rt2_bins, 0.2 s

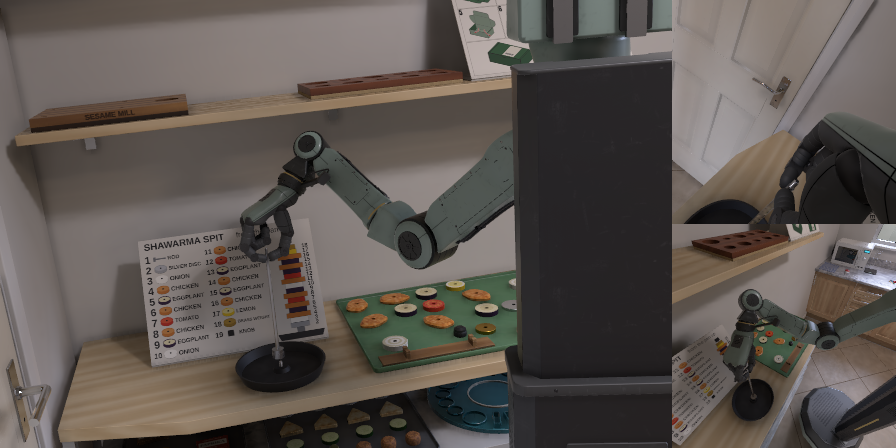R 364 575 1137, -18 1 -98, -45 89 9, 0, tips 22 45 129, 25 67 131, 8 54 76, -13 52 67. Base. Camera -1034 226 1617, 95 13 -28, 11 -99 -9

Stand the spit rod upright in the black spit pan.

0 129 128 125 127 125 128 255 128 128 128 128 128 128 128 128 128 128 128 128 128 128 128
